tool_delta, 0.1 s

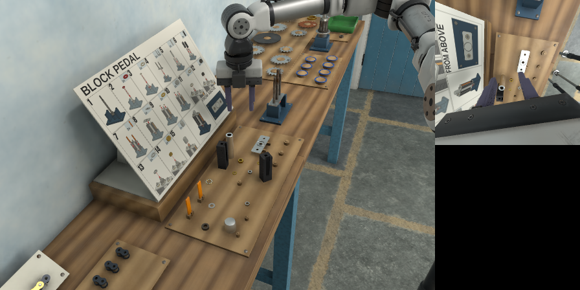R 26 509 825, 0 100 1, 100 0 -7, 46. Camera 643, -4 61 79, 100 7 0

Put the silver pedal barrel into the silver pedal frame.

R462478514500499530494
